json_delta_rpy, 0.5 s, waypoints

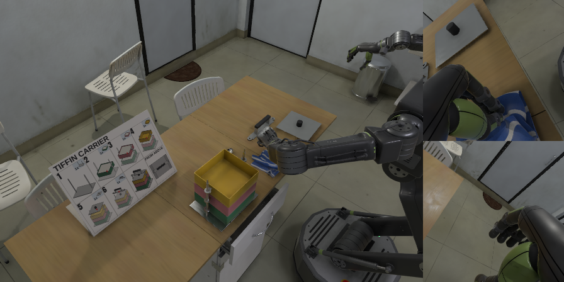R 423 -372 267, 21 -2 -98, 98 0 21, 55, tips 15 12 124, 21 81 126, 4 82 125, -13 82 121, -28 84 110. L 418 198 16, -8 1 -100, -12 99 2, 0, tips 14 -42 123, 21 -51 126, 4 -51 125, -13 -51 122, -28 -53 109. Base. Camera -43 1105 1058, 50 -52 -69, -71 -71 1

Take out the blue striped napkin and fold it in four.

{"right": {"position": {"x": -0.2, "y": 0.1, "z": 0.2}, "thumb": {"thumb_x": 0.1, "thumb_y": 0.1, "thumb_z": 0.0}, "index": {"index_x": 0.0, "index_y": 0.2, "index_z": 0.0}, "middle": {"middle_x": -0.1, "middle_y": -0.5, "middle_z": 0.2}, "ring": {"ring_x": 0.0, "ring_y": 0.2, "ring_z": 0.0}, "little": {"little_x": 0.0, "little_y": 0.1, "little_z": 0.0}}, "left": {"position": {"x": -1.0, "y": 10.9, "z": -1.5}, "grip": 0.25, "thumb": {"thumb_x": 0.8, "thumb_y": 12.3, "thumb_z": 1.0}, "index": {"index_x": 0.3, "index_y": -16.4, "index_z": -1.1}, "middle": {"middle_x": 0.0, "middle_y": -16.9, "middle_z": 0.1}, "ring": {"ring_x": 0.1, "ring_y": -12.8, "ring_z": 0.0}, "little": {"little_x": 0.2, "little_y": -13.3, "little_z": 0.0}}, "base": {"forward": 0.0, "left": -0.1, "turn_left": 0.0}}
